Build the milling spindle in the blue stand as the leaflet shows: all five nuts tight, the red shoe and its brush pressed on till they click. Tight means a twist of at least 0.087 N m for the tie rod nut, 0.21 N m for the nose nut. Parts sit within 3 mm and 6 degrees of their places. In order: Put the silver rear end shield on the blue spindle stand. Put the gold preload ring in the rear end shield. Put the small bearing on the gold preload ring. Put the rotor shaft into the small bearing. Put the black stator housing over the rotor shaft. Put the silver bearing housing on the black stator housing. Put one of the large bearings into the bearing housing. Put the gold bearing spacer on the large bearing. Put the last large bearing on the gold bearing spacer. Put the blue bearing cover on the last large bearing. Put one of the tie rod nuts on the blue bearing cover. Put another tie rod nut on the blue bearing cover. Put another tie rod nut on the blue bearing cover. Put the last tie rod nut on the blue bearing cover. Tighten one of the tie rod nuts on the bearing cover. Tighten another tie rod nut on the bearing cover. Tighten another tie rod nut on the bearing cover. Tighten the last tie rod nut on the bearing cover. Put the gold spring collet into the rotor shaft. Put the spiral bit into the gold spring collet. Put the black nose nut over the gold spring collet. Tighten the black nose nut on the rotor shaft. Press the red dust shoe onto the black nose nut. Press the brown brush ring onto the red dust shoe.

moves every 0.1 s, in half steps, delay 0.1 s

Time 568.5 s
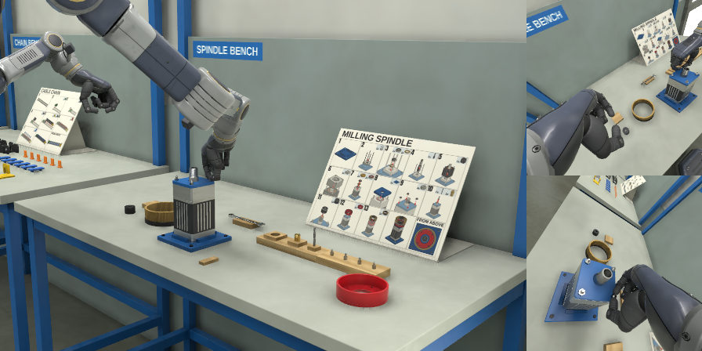C513 R469594640500600499448501585000t517536606i518558608m506543574r490540566l478539560e474530545 L386558693518594471414501449009t518470606i518436608m506456574r490460566l479461559e318542635

R497498499501474502500t501506496i502490496m500500497r500500497l501501497
R499500496500494500500t501508495i502490495
R499500496500508500500t500506497i501493497m500500497r500500497
R500500494500528500500t500503498i500496498m500500497r500500497l500500498e504506477
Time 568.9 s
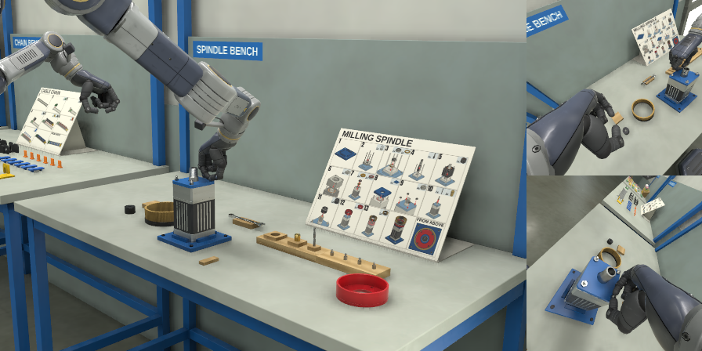C513 R469594641500600500440500580000t518535606i519556608m506543571r490540563l479540557e473529547 L386558693518594471414501449009t518470606i518436608m506456574r490460566l479461559e318542635

R500502494500550500500t501505498i501495497m500500497l500500498
R500502494500566500500i501494497m500500497r500500497l500500498e484532457
R499502492500574500500t501506497i501492496m500500497r500500497l500501498
R499502492500578500500t501507497i502491495m500500497l500501498e465540470
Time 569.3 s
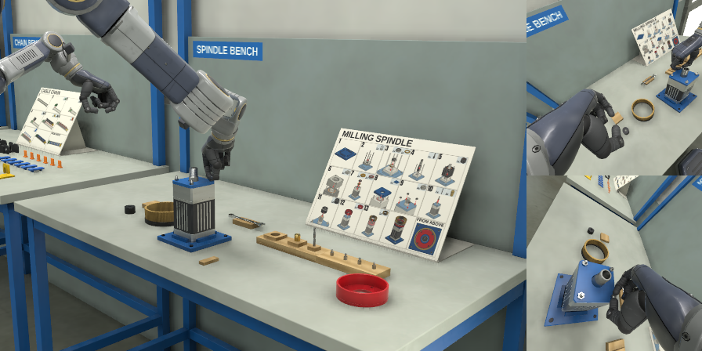C513 R469594640500600499474501597000t517536605i519557608m507543568r490540560l479540555e473532540 L386558693518594471414501449009t518470606i518436608m506456574r490460566l479461559e318542635

R498502494500580500500t501508497i502490495m500500497r500501498l500501498
R498500494500582500500t501508496i502490494l500501498
R496500495500586500500m500501498r499501498
R498500494499578498500t501505498i501494497m500501499r500500499
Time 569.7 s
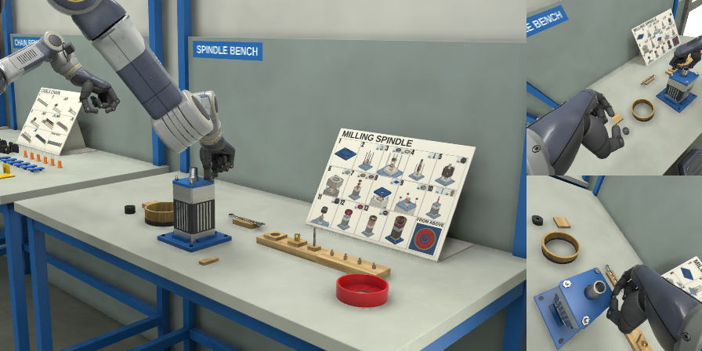C513 R469594640499600499541501591000t517536605i518557608m507543564r490541557l478541552e461543537 L386558693518594471414501449009t518470606i518436608m506456574r490460566l479461559e318542635

R498500494499548498500t500501499i500499499m500500501r500500501l500499501
R497500497500520500500t500499500i500501500
R499498496500502500500t500497500i500503500
R499498496500484500500t500495502i500504500
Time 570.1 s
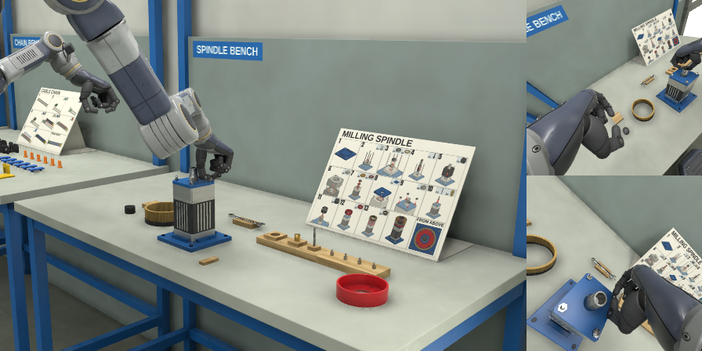C513 R469594640499600499560501580001t517535605i518558608m507544565r490541558l478540553e457545539 L386558693518594471414501449009t518470606i518436608m506456574r490460566l479461559e318542635

R501498497500462500500t500496500e523488487
R502498499502444499500t500499500i500503500
R502498499502428499500t501500500m500500505r500500502l500500502
R502498499500418500500t500504501i500495500m500500509r500499508l501499507
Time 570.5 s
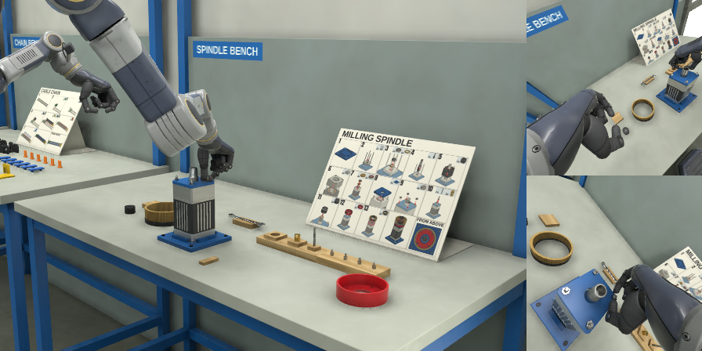C513 R468594640500600499524501597006t517532606i518562608m507543566r490541559l478540553e463541536 L386558693518594471414501449009t518470606i518436608m506456574r490460566l479461559e318542635

R502498499501416502500t500504501
R502498499501418502500t500504500
R499498498501416502500t500503500i500500499
R499500498501414502500t501500499i501497498
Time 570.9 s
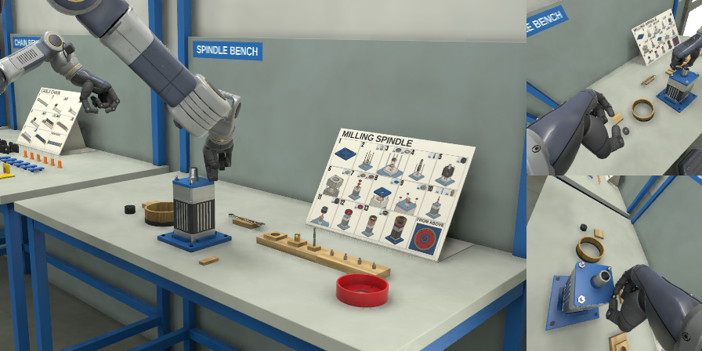C513 R469594640500600499463501593000t517536607i518558608m507543574r490540566l479539560e473532542 L386558693518594471414501449009t518470606i518436608m506456574r490460566l479461559e318542635

R497500499503436501500t501503497i502493496m500500498r500500498l500500498
R497498499503472501500t501506495i502489495m500500497r500500497
Rt500506496i501492496m500500497l501500497
Rt500503498i500496498m500500497r500500497
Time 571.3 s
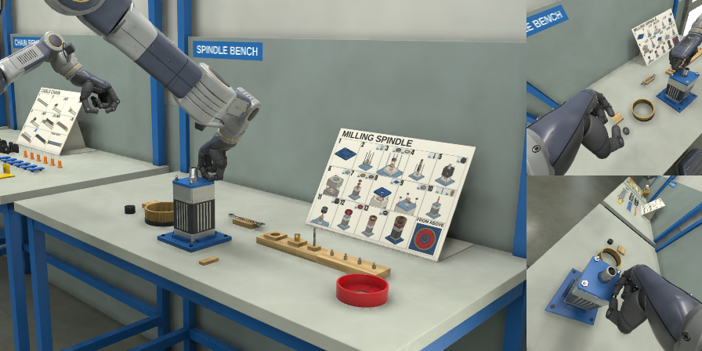C513 R469594641500600500438500578000t518535606i519556607m507543571r491540564l479539558e473529548 L386559693518594471414501449009t518470606i518436608m506456574r490460566l479461559e318542635

R500498496500500500500t500502499i500497499m500500497r500500497l501500498
R500500496500522500500m500500497l500500498
R502500493500556500500t501504498i501495497m500500497r500500497l500500498e501516457
R499500492500578500500t501503499i501496498m500500497l500500498e486532445
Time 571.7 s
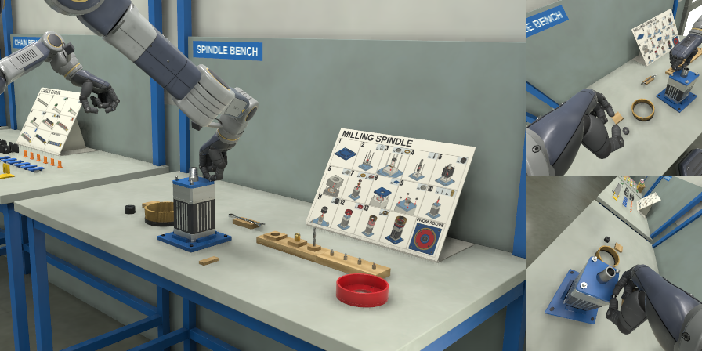C513 R469594641500600499454501589000t517536605i519556608m507544567r491540560l479540555e473531543 L386558693518594471414501449009t518470606i518436608m506456574r490460566l479461559e318542635

R499500492500582500500t501503499m500500497r499500497l500501498e469544456
R498500494500582500500t501504498i501494496m500500497r499501498l500501498e460544472
R498500494500582500500t501505498i501492496m500501498l500501498
R498500494499584498500t501506497i502491495m500501498r500501499
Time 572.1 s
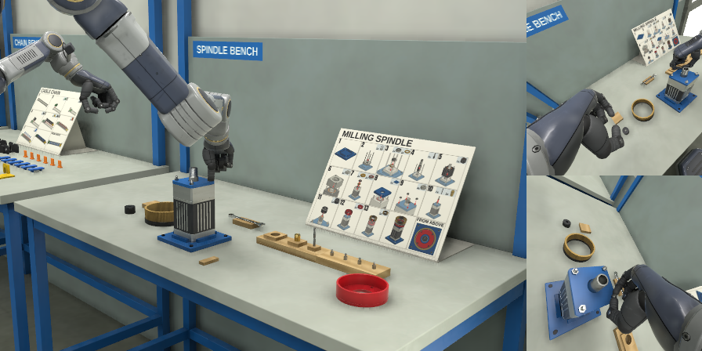C513 R469594640499600499514501599000t518537605i518557608m507544564r490540558l479541552e465540536 L386558693518594471414501449009t518470606i518436608m506456574r490460566l479461559e318542635

R499500496499584498500r500501499l500501499
R499498496501572497500t501504498i501495497
R497498497501542497500t500501500i499500500m500499501r500500501l500500501
Rt500499500i499502500r500499501l500499501
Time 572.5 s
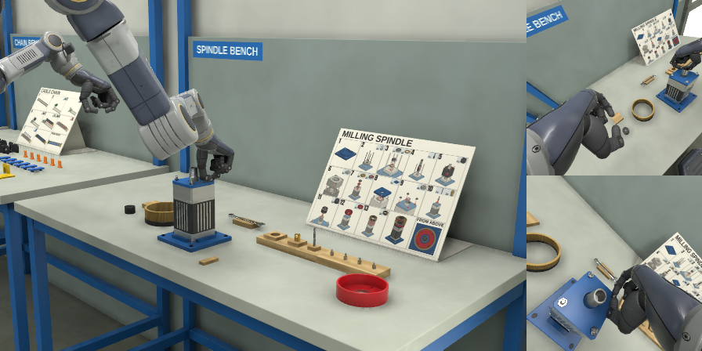C513 R469594640499600500558501582000t517536605i519556608m507545563r490541557l478542552e457545538 L386558693518594471414501449009t518470606i518436608m506456574r490460566l479461559e318542635

R499496496500500500500t500497501i499503500
R500496496500484500500t500496500i499504499
R501498497500460500500t500497500e526488488
R499498498500440500500i499503500m500500503r500500502l501500501
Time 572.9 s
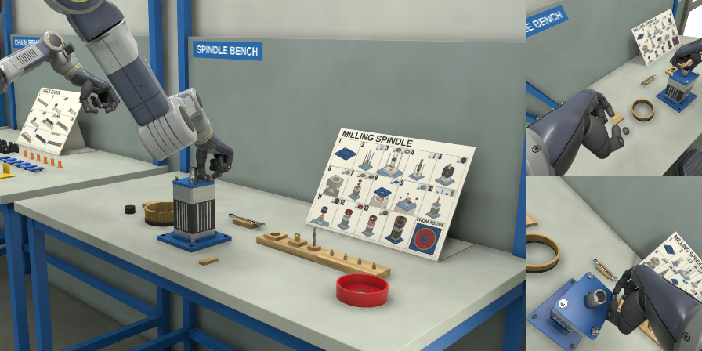C513 R469594640500600500552501585004t517533605i518560608m507544564r490540558l478540553e456545538 L386558693518594471414501449009t518470606i518436608m506456574r490460566l479461559e318542635

R501500497500424500500t500499501m500500506r500499503l501498503
R501500497500416500500t500504501i500496500m499500510r500500508l501499507
R502498499501416502500
R502498499501418502500i501495500l500500504
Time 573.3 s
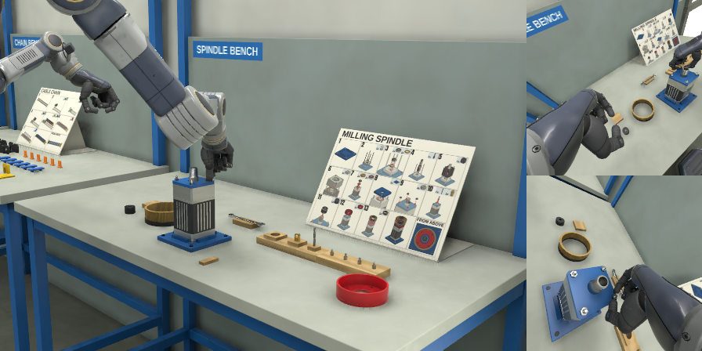C513 R469594640500600499491501600002t517535606i518559608m506543573r490540565l479539559e469537537 L386558693518594471414501449009t518470606i518436608m506456574r490460566l479461559e318542635

R500498500501416502500t500502500i500501500
R498498501501418502500i500501500
R497498499503444501500t500502500
R497500499503476501500t501500499i501495498m500500499r500500499l500500499
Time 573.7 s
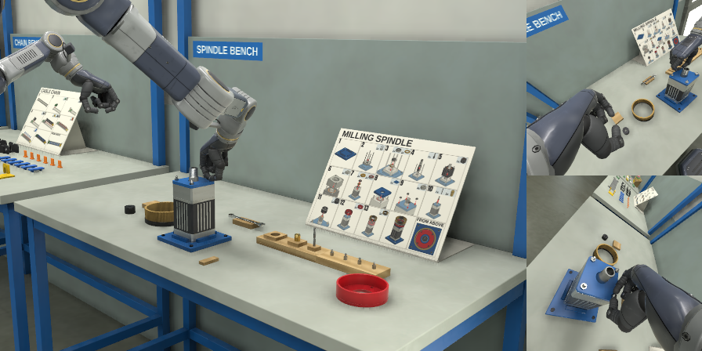C513 R469594641500600499443501582000t517536606i518560608m506543574r490540566l479539560e473531545 L386558693518594471414501449009t518470606i518436608m506456574r490460566l479461559e318542635

R497500497501496502500t501502498i501494498m500500497r500500497l500500498
R499500496500508500500l501500497
R500500496500530500500t500504498i500495498m500500497r500500497
R500500496498552501500t500505498m500500497r500500497l501501497
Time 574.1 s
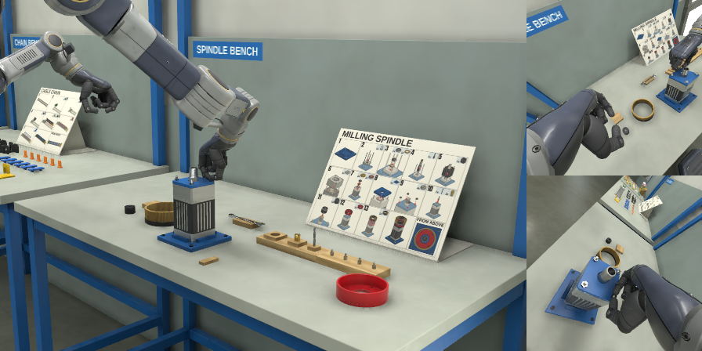C513 R469594641500600500447500585000t518536605i519557607m506543571r490540563l479539557e472531545 L386558693518594471414501449009t518470606i518436608m506456574r490460566l479461559e318542635

R500500494498568501500i501494498m500500497e479532456
R500502494499578498500t501506497i501493497m500500497r500501497l500500498
R500502494499582498500t501507497m500500497l500500498
R498500494500582500500t501507497i501492496r500501498
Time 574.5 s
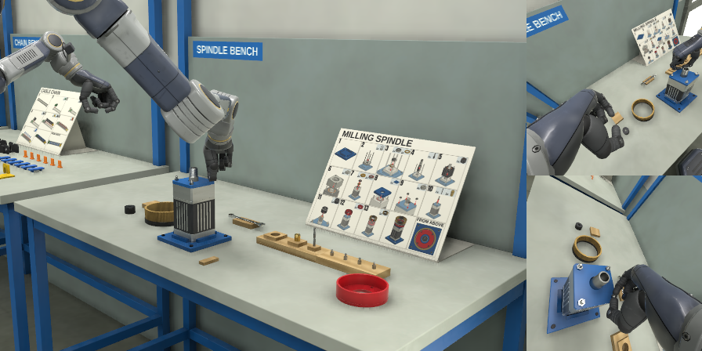C513 R469594640500600499500501600000t517537605i518557608m506544567r490541560l479540554e467538537 L386558693518594471414501449009t518470606i518436608m506456574r490460566l479461559e318542635

R499500496500586500500t502508497i502491495m500501498r500501498l500501498
R499500496499588498500m500500498
R499500496501570497500t501504498i501496497m500500499
R499500496501538497500t499500500i499500500m500499501r500499501l500499501
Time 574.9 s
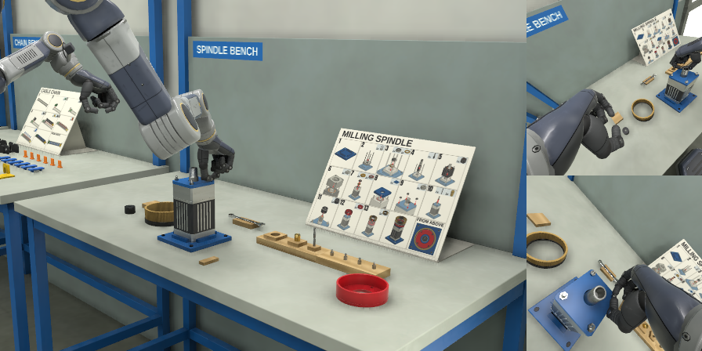C513 R469594640499600500556501583000t517537605i519557608m506544565r490541558l479540553e456545538 L386558693518594471414501449009t518470606i518436608m506456574r490460566l479461559e318542635

R499498498t500498500i499502500
R499496498497496499500t500496501i499503500
R501496497498478501500t501496501i500504500
R501498497500456500500t500497500i499504499m500500501r500500501l500500501
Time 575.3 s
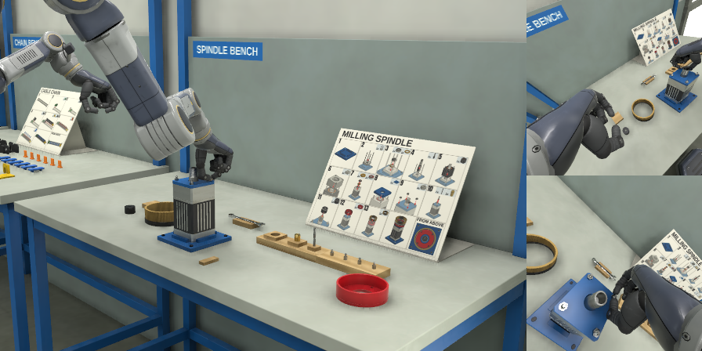C513 R469594640500600499557501582002t517534606i518559608m506543566r491540559l478539554e455545539 L386558693518594471414501449009t518470606i518436608m506456574r490460566l479461559e318542635

R501498497500436500500m500500504r500500502l500500503e539480483
R501500497500420500500t500499500i500501500m500500506
R501498497501414502500m500500506r500500502l500500503
R501498497501416502500m500501503r500500502
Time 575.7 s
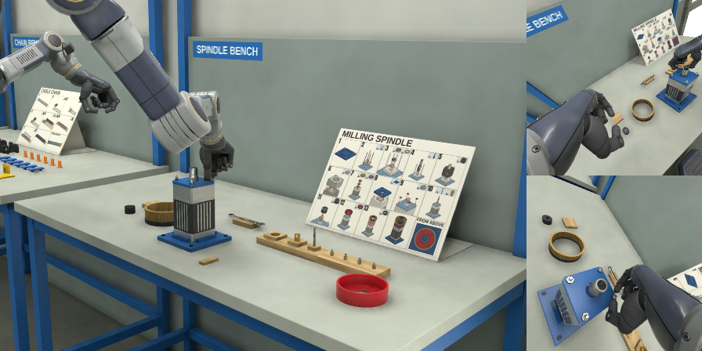C513 R469594640500600499510501599006t517532606i518563608m506543571r491540561l478539556e463541536 L386558693518594471414501449009t518470606i518436608m506456574r490460566l479461559e318542635

R502498499501418502500m500501502l501500502
R498498501501414502500t500499500r500500502
R496496501501418502500r500500502l501500502
R496496501503450501500m500500501
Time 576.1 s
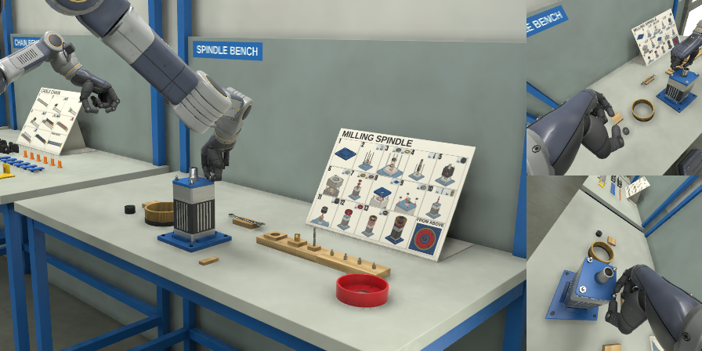C513 R469594640500600499443501582007t517532606i518563608m506544573r491540564l479539559e472531546 L386558693518594471414501449009t518470606i518436608m506456574r490460566l479461559e318542635

R497498499503484501500r499500502l500500501
hold
hold
R500498496r500500501
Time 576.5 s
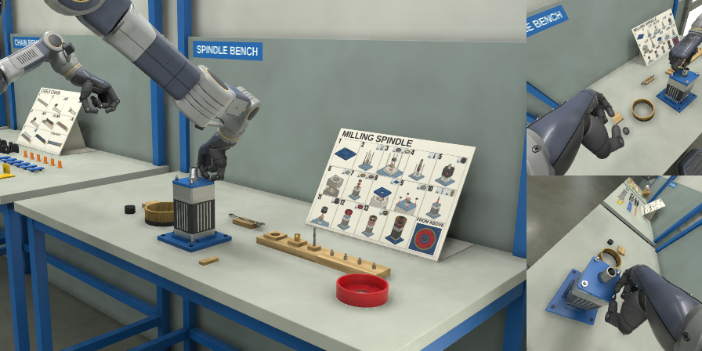C513 R469594641500600500438500578007t517531606i518563608m506543574r490540566l479539560e472530548 L386558693518594471414501449009t518470606i518436608m506456574r490460566l479461559e318542635

Ri500499500
R499500498t500505501i500495500
R499502498
R499502496i501494499
Ri501494500
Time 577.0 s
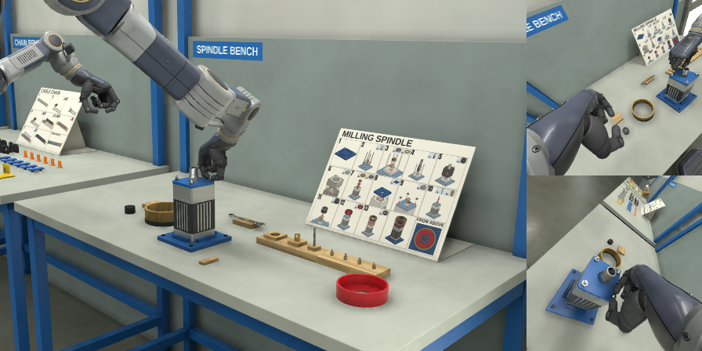C513 R469594641500600500438500578001t517535607i518559608m506543574r490540566l479539560e472530548 L386558693518594471414501449009t518470606i518436608m506456574r490460566l479461559e318542635

Rt500497499i500499499
Rt501501498i501497498m500500499r500500499l500500499
Rt501505496i501493495m500500497r500500497l500500497
Rt502509495i502491494l501500497
Rt501507496m500500497r500500497
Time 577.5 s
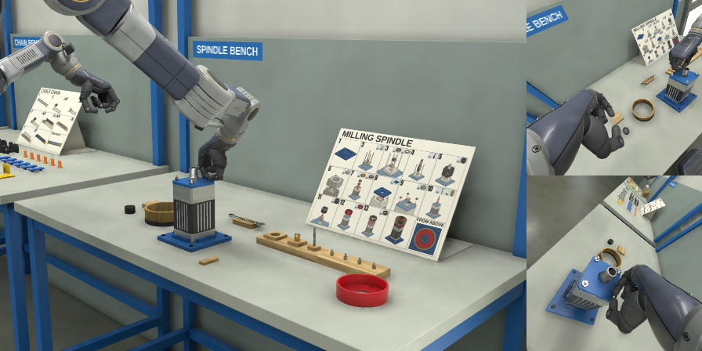C513 R469594641500600500438500578000t518535606i519556607m506544572r490540564l479539557e472530548 L386558693518594471414501449009t518470606i518436608m506456574r490460566l479461559e318542635

R502500495500522500500t501509496i502490495m500500497r500500497l501501498
R502500493500556500500m500500497l500500498e498518456
R501500491500578500500m500500497r500500497l500500498
R499500492500582500500m500500497r500500497l500500498
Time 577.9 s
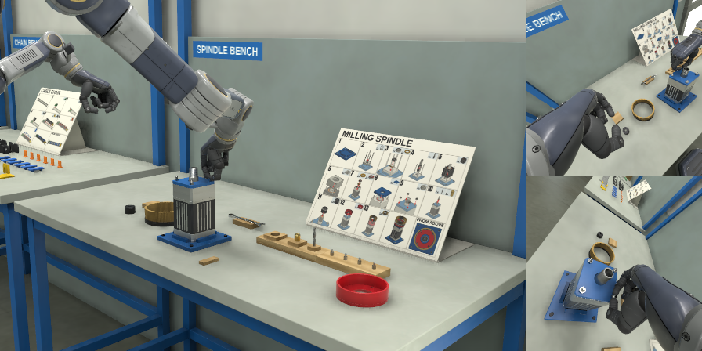C513 R469594640500600499469501595000t518536606i519556608m506544568r490540561l479540555e471533540 L386558693518594471414501449009t518470606i518436608m506456574r490460566l479461559e318542635

R500500494500582500500
R498500494500582500500m500500497r500501497l500501498
R498500494500584500500
R498500494500586500500
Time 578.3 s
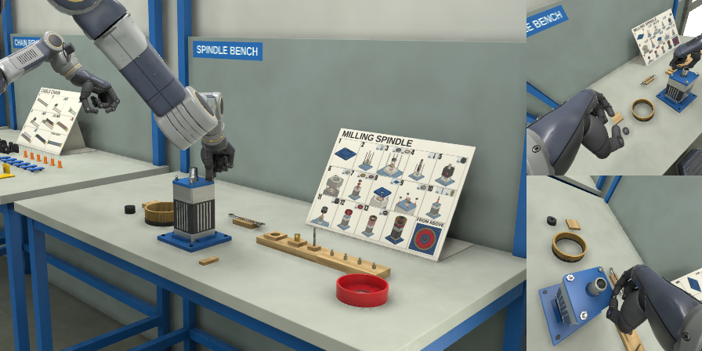C513 R469594640499600499529501596000t517536606i519556608m506544565r490541558l479541553e463541536 L386558693518594471414501449009t518470606i518436608m506456574r490460566l479461559e318542635

R498500494501572497500t501505498i501494497
R498500494501542497500t500501500i500499500m500500501r500499501l500500501
R499498496t500499500i500501500
R499498496498500501500t500497500i500503500
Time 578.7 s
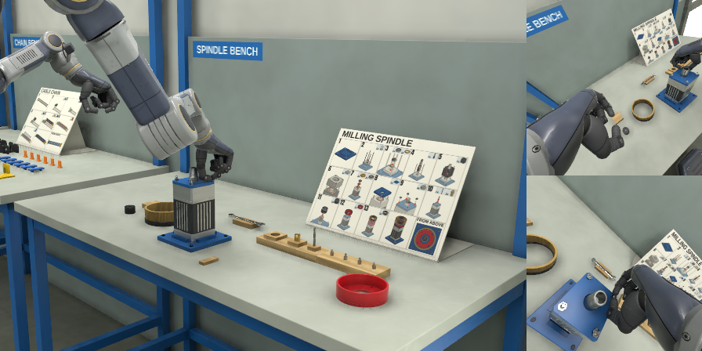C513 R469594640500600500560500580000t517536606i519557608m506544565r490540558l478541553e456545539 L386558693518594471414501449009t518470606i518436608m506456574r490460566l479461559e318542635

R499496496500484500500t500495501i500504499
R501496497500462500500t500496500
R501498497500440500500t500498500i499503500m500500502r500500501l500499501e539478485
R502498499500424500500m500500505r500500503l500500502
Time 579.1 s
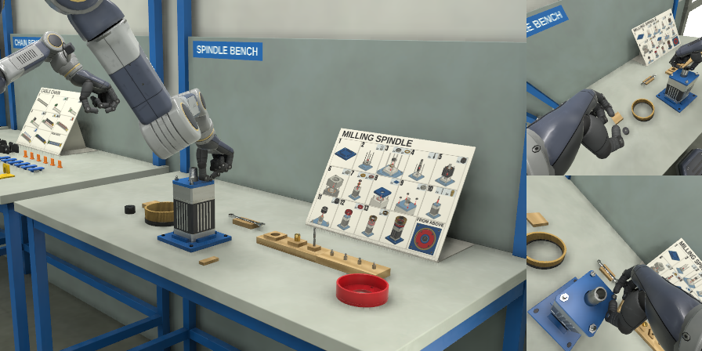C513 R469594640500600499537501593006t517531606i519561608m506544566r490540559l478540553e461543537 L386558693518594471414501449009t518470606i518436608m506456574r490460566l479461559e318542635

R502500499501416502500t500505500i500495500m500500509r500500507l501499506
R502498499501416502500i500495500m500500507
R502498499501418502500i500495500
R500498500501416502500t500502500i500500499
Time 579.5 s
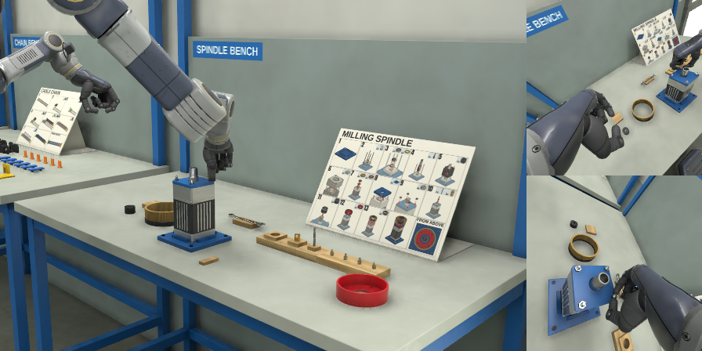C513 R469594640500600498483502599001t517535606i518559608m506543574r490540565l479539559e470536537 L386558693518594471414501449009t518470606i518436608m506456574r490460566l479461559e318542635

R497498499503418501500
R497498499503444503500t501500499i501496498m500500499
R497498499501476502500t501503497i502492497m500500497r500501498l500500498
R499500496500496500500r500500497
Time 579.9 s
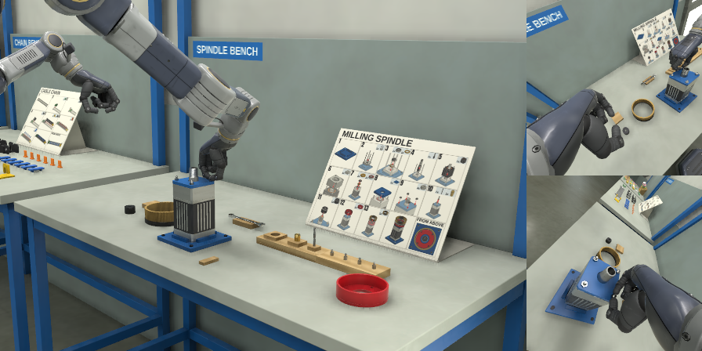C513 R469594641500600499439500579000t518535606i519557607m506544573r490540565l479539559e473529548 L386558693518594471414501449009t518470606i518436608m506456574r490460566l479461559e318542635

R500500496500508500500t500503498i500496498m500500497l500500497
R500500494500530500500t500505498i500494498m500500497r500500497
R500502494500552500500t501506498m500500497r500500497l501500498
R499502492500568500500t501506497i501493497m500500497l501501498e481534456
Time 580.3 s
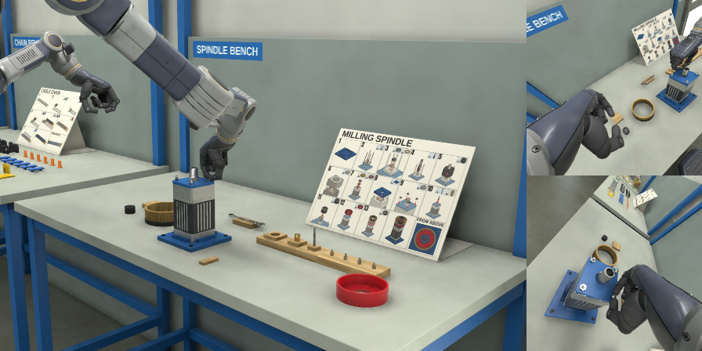C513 R469594641500600499457500590000t517535606i519556607m506544569r490540561l479539556e472532543 L386558693518594471414501449009t518470606i518436608m506456574r490460566l479461559e318542635

R499502492499578498500t502507497m500500497r500501498l500501498e470540460
R499502492499582498500i502492496m500500497r500501498l500501498e462540472
R497502493500582500500t502508496i502491495r500501498l500500498
R498502494500586500500i502490495m500501498r499501498l500501498
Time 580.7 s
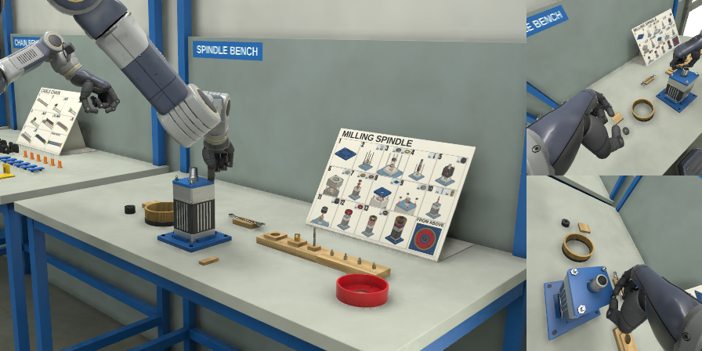C513 R469594640500600499507501600000t517536606i519556608m506544566r490541559l479541554e467538537 L386558693518594471414501449009t518470606i518436608m506456574r490460566l479461559e318542635

R496502495500590500500m500501498
R496502495500570500500t500504498i500495498m500500499r500500499
R496502495499538498500t500500499i500501500m500499501r501499501l500499501
R497500497499512498500t500498500i500502500l500499501
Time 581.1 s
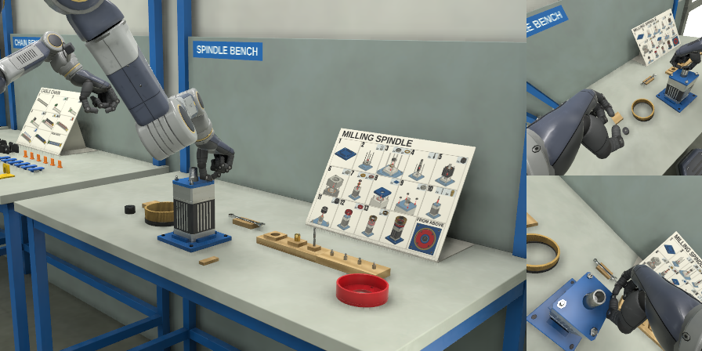C513 R469594640499600500560501580000t517536606i519556608m506544564r490541558l478541552e456545539 L386558693518594471414501449009t518470606i518436608m506456574r490460566l479461559e318542635

R499498496500496500500t500497500i500503500
R500496496500478500500t500495501i500504500
R501498497500456500500t500498500e527488486
R499498498500436500500t500499500i499503500m500500502r500500502l501500502
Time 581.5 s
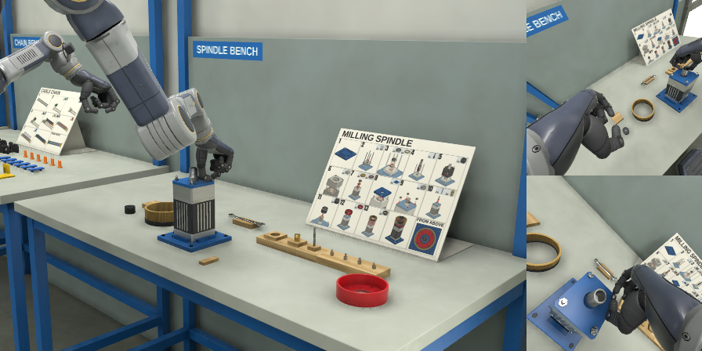C513 R469594640500600499546501589005t517532606i519561608m506544565r491540559l478540553e458544537 L386558693518594471414501449009t518470606i518436608m506456574r490460566l479461559e318542635

R502498499500422500500m500500505l501498503
R502498499501414502500t500504501i499495500m500500508r499500507l501499506
R502498499501414502500i500495500m500500507l500499505
R502498499503418501500i500495500
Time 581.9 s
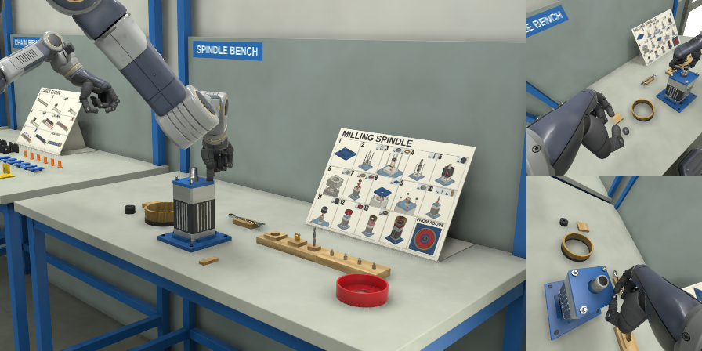C513 R469594640500600498486502599001t517535606i518559608m507543573r490540565l479539559e469536538 L386558693518594471414501449009t518470606i518436608m506456574r490460566l479461559e318542635

R499500498501416502500t500502500i500500499
R497502499501420502500t500502500
R496500500503450501500t500498500i500499500
R497498497501482502500t501500498i501495499m500500499r500500499l500500499
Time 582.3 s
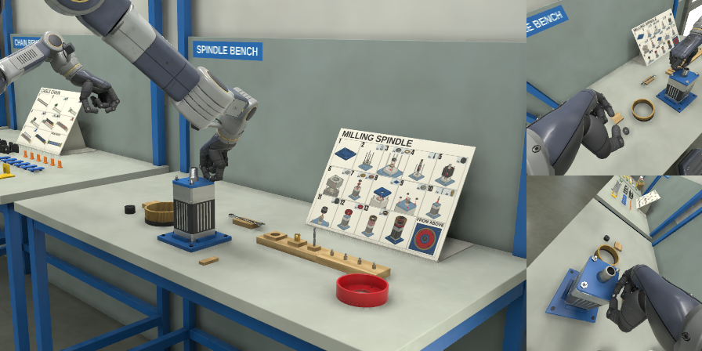C513 R469594641500600500439501579000t517536607i518559608m507543574r490540566l479539560e472530547 L386558693518594471414501449009t518470606i518436608m506456574r490460566l479461559e318542635

Rt501505496i501492497m500500497r500500497l501500497
R499500496500500500500t501509495i502490495
R500500496500506500500t501508496m500500497r500500497
R500500496500536500500t501509496i502490495m500500497r500500497l501500497e500510472
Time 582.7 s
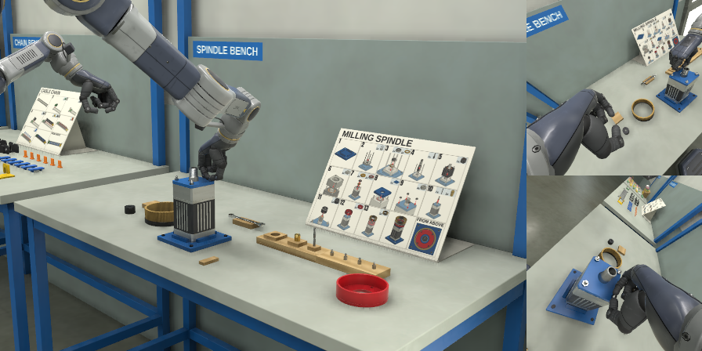C513 R469594641500600499438500579000t517536605i519557608m507543572r490540563l479539557e472530548 L386558693518594471414501449009t518470606i518436608m506456574r490460566l479461559e318542635

R502502493499568498500m500500497
R502502493500580500500m500500497r500500497
R500502494500580500500m500500497r500501497l500500498
R498502494500580500500
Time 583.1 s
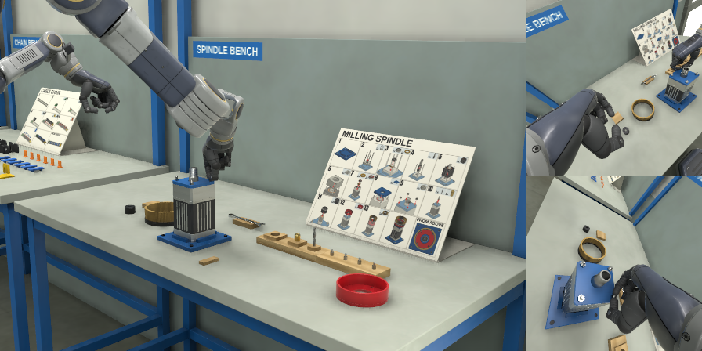C513 R469594640500600499489501599000t517536606i519557608m507543567r490540560l479539554e470535538 L386558693518594471414501449009t518470606i518436608m506456574r490460566l479461559e318542635

R498502494500580500500i502490494m500500497r500501497l500501498
R498500494502582499500
R498500494499584498500t502508496i502491495m500500498
R496500495499564498500t501503498i500496498m500501500r500501500
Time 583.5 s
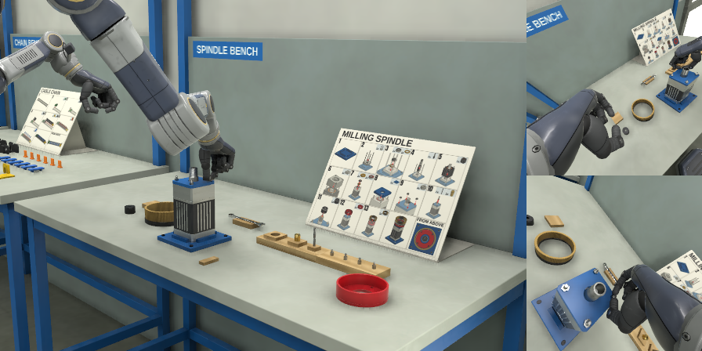C513 R469594640499600499548501588000t517536606i520557608m507543565r490541557l479540552e459544538 L386558693518594471414501449009t518470606i518436608m506456574r490460566l479461559e318542635

R497500497501534497500t500499500i499500500m500500502r500500501l500499501
R497498497500510500500t500498500i499502500m500500502
R499496496500496500500t500496502i499503500
R501496497500476500500t500496501i499504500e518490491
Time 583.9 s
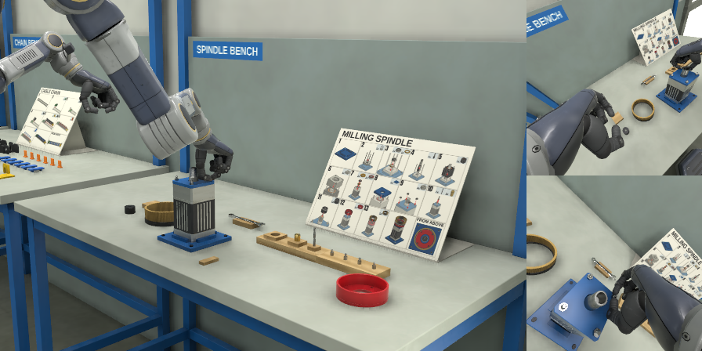C513 R469594640500600499559501581002t517535606i519559608m507544566r490541558l479539553e457545539 L386558693518594471414501449009t518470606i518436608m506456574r490460566l479461559e318542635

R501498497500456500500t500498500i499504500
R503498497500436500500t500499500m500500504r500500502l500500502
R499500498501420502500i500499499m500500508r500499507l500500505
R502498499501416502500t500505500i500494499r500499508l500500506
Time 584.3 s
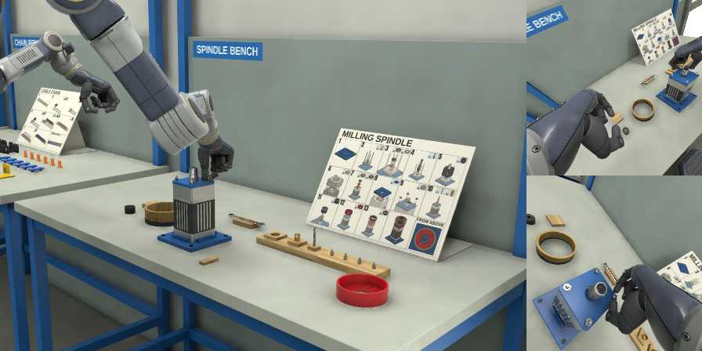C513 R469594640500600499525501597006t517532606i518562608m507543568r490541559l478539554e462542536 L386558693518594471414501449009t518470606i518436608m506456574r490460566l479461559e318541635

R502498499501420502500i500495500
R502498499501420502500i500495500
R500498500501418502500i500501500
R497498499503424501500t501499499i501497498r500500499
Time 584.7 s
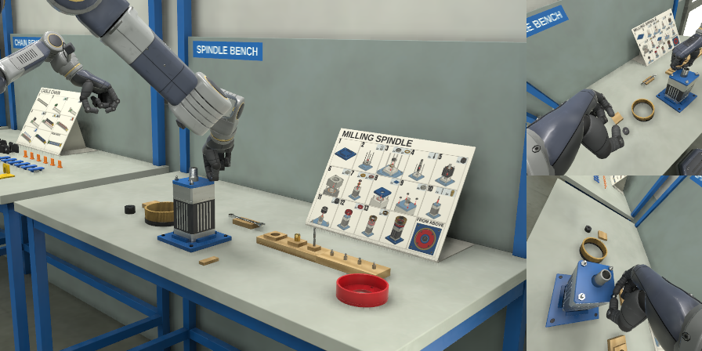C513 R469594640500600498465502594000t517537606i518558608m507544574r490540566l478539559e472533540 L386558693518594471414501449009t518470606i518436608m506456574r490460566l479461559e318541635

R496500500503452501500t501502497i501493496m500500497r500500497l501501498
R497500499501480502500t501500499i501496498
R499502496501496502500t500502499i500497499m500500497r500500497l501500497
R500500494500510500500t500503499m500500497l500500498e504500492
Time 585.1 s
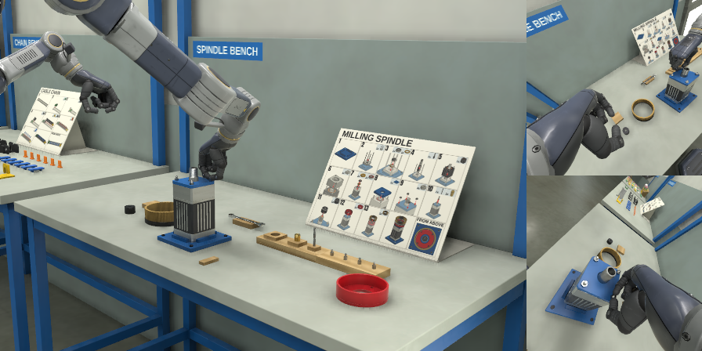C513 R469594641499600500439500579000t518535605i519556607m507544571r491540563l479540557e473529548 L386558693518594471414501449009t518470606i518436608m506456574r490460566l479461559e318542635

R500500494499532498500i500497499r500501498l500500498e505508473
R500502494499554498500
R500502494500570500500t501503499i501496499e477538455
R500502494500580500500t501504499i501495498m500500499r499501499
